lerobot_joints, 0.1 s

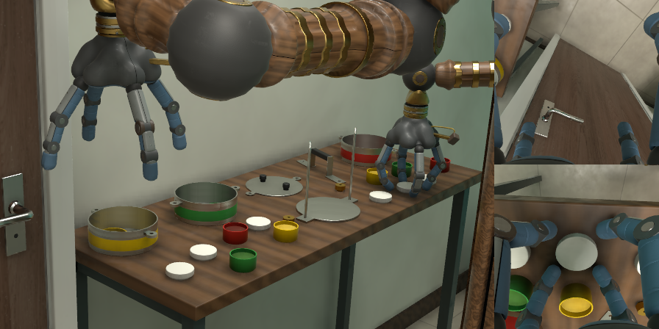R joints 101 70 -113 127 61 -85 -14, 408 -477 18, 0 0 -100, 71 71 0, 73, tips 0 -47 179, 46 0 179, 0 46 179, -46 0 179. L joints 100 93 -79 132 100 -96 16, 414 500 322, 0 0 -100, -96 29 0, 195, tips 0 110 179, 110 0 179, 0 -110 179, -110 0 179. Torso joints 406. Camera -506 1327 711, 59 -74 -32, -77 -63 4
{"right_j1.pos": 101.0, "right_j2.pos": 70.3, "right_j3.pos": -112.6, "right_j4.pos": 126.7, "right_j5.pos": 60.8, "right_j6.pos": -85.1, "right_j7.pos": -14.1, "right_grip.pos": 38, "right_thumb_x.pos": 0.0, "right_thumb_y.pos": -46.6, "right_thumb_z.pos": 178.7, "right_index_x.pos": 46.3, "right_index_y.pos": 0.0, "right_index_z.pos": 179.0, "right_middle_x.pos": 0.2, "right_middle_y.pos": 46.4, "right_middle_z.pos": 178.8, "right_ring_x.pos": -46.4, "right_ring_y.pos": -0.1, "right_ring_z.pos": 179.0, "left_j1.pos": 99.7, "left_j2.pos": 93.4, "left_j3.pos": -79.3, "left_j4.pos": 131.7, "left_j5.pos": 99.6, "left_j6.pos": -95.7, "left_j7.pos": 16.0, "left_grip.pos": 100, "left_thumb_x.pos": 0.0, "left_thumb_y.pos": 109.8, "left_thumb_z.pos": 178.8, "left_index_x.pos": 109.8, "left_index_y.pos": 0.0, "left_index_z.pos": 178.8, "left_middle_x.pos": 0.0, "left_middle_y.pos": -109.8, "left_middle_z.pos": 178.8, "left_ring_x.pos": -109.8, "left_ring_y.pos": 0.0, "left_ring_z.pos": 178.8, "t1.pos": 406.2}

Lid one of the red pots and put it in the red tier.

{"right_j1.pos": 100.9, "right_j2.pos": 70.3, "right_j3.pos": -112.6, "right_j4.pos": 126.6, "right_j5.pos": 60.8, "right_j6.pos": -85.2, "right_j7.pos": -14.0, "right_grip.pos": 28, "right_thumb_x.pos": 0.0, "right_thumb_y.pos": -35.6, "right_thumb_z.pos": 178.7, "right_index_x.pos": 34.3, "right_index_y.pos": 0.0, "right_index_z.pos": 179.0, "right_middle_x.pos": 0.2, "right_middle_y.pos": 34.4, "right_middle_z.pos": 178.8, "right_ring_x.pos": -34.4, "right_ring_y.pos": -0.1, "right_ring_z.pos": 179.0, "left_j1.pos": 99.7, "left_j2.pos": 93.4, "left_j3.pos": -79.3, "left_j4.pos": 131.7, "left_j5.pos": 99.6, "left_j6.pos": -95.7, "left_j7.pos": 16.0, "left_grip.pos": 100, "left_thumb_x.pos": 0.0, "left_thumb_y.pos": 109.8, "left_thumb_z.pos": 178.8, "left_index_x.pos": 109.9, "left_index_y.pos": 0.0, "left_index_z.pos": 178.8, "left_middle_x.pos": 0.0, "left_middle_y.pos": -109.9, "left_middle_z.pos": 178.8, "left_ring_x.pos": -109.9, "left_ring_y.pos": 0.0, "left_ring_z.pos": 178.8, "t1.pos": 406.1}
